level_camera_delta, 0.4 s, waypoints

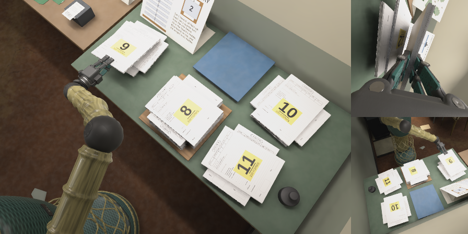R -401 1028 691, 57 17 80, 10 -98 14, 11. Base. Camera 1160, -6 93 35, 100 7 0

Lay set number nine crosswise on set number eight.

R583458391505504496489 B500500500
